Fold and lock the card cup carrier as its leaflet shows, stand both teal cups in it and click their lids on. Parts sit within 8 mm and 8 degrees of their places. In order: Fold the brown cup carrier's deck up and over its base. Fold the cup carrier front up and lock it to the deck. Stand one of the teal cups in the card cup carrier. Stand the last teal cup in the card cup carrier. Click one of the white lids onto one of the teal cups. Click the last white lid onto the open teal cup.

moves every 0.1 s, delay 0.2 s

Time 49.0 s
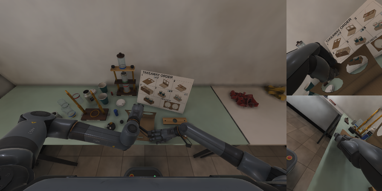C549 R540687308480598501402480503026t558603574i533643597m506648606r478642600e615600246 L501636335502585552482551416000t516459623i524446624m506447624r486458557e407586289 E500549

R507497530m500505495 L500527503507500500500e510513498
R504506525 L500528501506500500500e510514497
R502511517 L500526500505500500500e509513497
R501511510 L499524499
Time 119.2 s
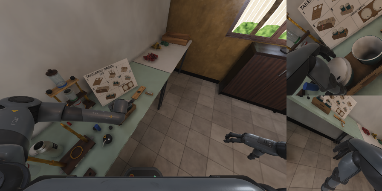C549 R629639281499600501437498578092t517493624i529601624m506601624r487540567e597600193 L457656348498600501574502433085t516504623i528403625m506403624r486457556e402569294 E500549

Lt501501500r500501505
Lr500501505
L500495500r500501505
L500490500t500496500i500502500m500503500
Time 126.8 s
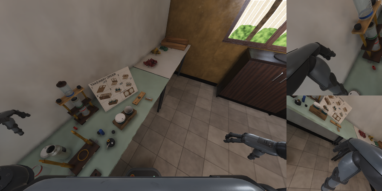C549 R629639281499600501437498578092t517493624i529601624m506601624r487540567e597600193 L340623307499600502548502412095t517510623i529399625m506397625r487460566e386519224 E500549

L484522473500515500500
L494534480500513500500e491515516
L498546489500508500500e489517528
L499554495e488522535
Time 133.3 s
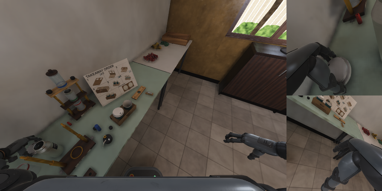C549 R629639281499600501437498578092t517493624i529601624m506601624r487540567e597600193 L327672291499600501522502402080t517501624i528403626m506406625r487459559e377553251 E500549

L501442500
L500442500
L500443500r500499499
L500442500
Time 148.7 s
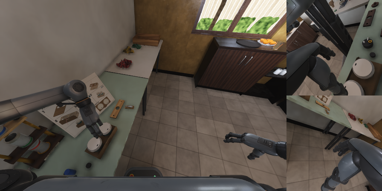C549 R629639281499600501437498578092t517493624i529601624m506601624r487540567e597600193 L440623304501600499441501581095t517509623i529397625m506397624r487460567e380555261 E500549

L500486490
L500497497
hold
hold
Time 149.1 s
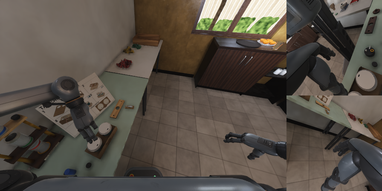C549 R628639282499600501437498578092t517493624i529601624m506601624r487540567e596600194 L440614297501600499441501581095t517509623i529397625m506398624r487460567e378544254 E500549

hold
hold
hold
hold
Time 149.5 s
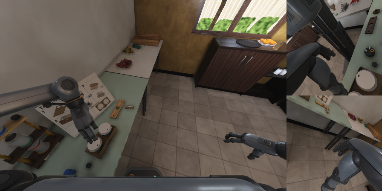C549 R629639281499600501437498578092t517493624i529601624m506601624r487540567e597600193 L440614296501600498441502581095t517509623i529397625m506398624r487460567e378544254 E500549

hold
hold
hold
hold
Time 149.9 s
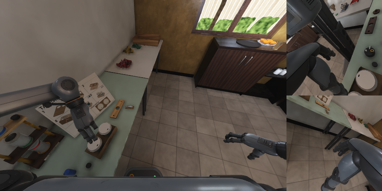C549 R629639281499600501437498578092t517493624i529601624m506601624r487540567e597600193 L440614296501600498441502581095t517509623i529397625m506398624r487460567e378544254 E500549

hold
hold
hold
hold
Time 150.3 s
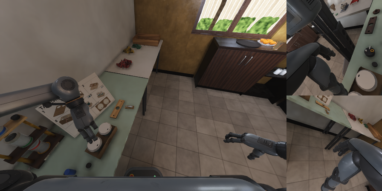C549 R629639281499600501437498578092t517493624i529601624m506601624r487540567e597600193 L440614296501600498441502581095t517509623i529397625m506398624r487460567e378544254 E500549

done
